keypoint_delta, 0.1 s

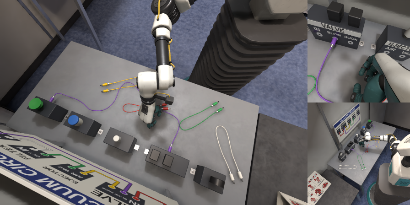R 21 650 162, 43 90 5, -50 28 -82, 10, tips 17 29 106, 17 65 108, 7 43 74, -10 41 66, -22 39 59. Base. Camera 718, 0 94 35, 100 0 0

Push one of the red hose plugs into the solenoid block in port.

R496501524483503525496502509t500499500i500500500m500500500r500500499l500500500 B500500500
